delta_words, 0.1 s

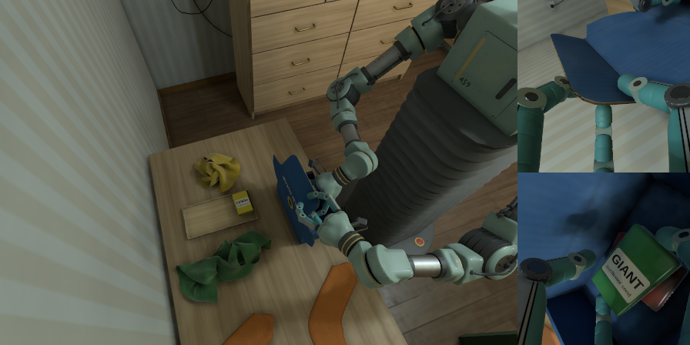R 136 871 420, -70 67 -24, 64 74 21, 69, tips 0 -17 146, 53 30 147, -42 24 147. L 125 702 333, -50 35 79, 31 92 -22, 30, tips 0 24 146, 18 -16 146, -18 -10 145. Base. Camera 935, -1 85 53, 100 1 0

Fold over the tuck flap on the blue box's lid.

R down 2 tipaway 0 close 15t500500500i481498500m518500497 L right 5 down 5 away 2 tipnear 5 cw 4 tipleft 11 close 20t500492497i493510496m507504497 B500500500
